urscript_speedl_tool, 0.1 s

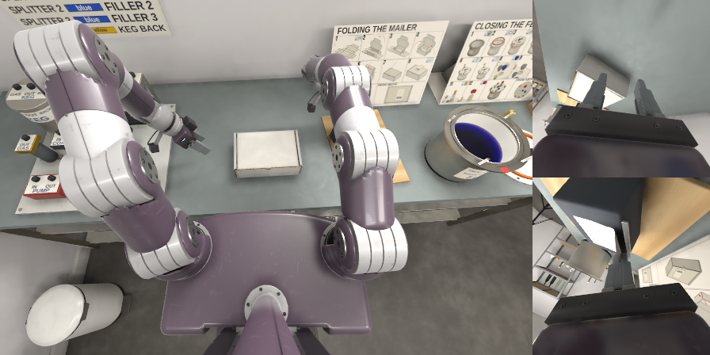R 310 659 556, 72 68 -18, -31 54 78, 0. L -217 656 413, 43 90 8, -47 15 87, 50. Base. Head 0 66. Camera 778, 0 91 40, 100 0 0

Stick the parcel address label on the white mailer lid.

speedl(in_tool([0.000, -0.001, -0.005, 0.00, 0.00, 0.00]), a=5) # right
rq_move(255) # right
speedl(in_tool([0.000, 0.000, 0.000, 0.00, 0.00, 0.00]), a=5) # left
rq_move(120) # left
set_base([0.000, 0.000, 0.00])
set_head([0.00, 0.00])
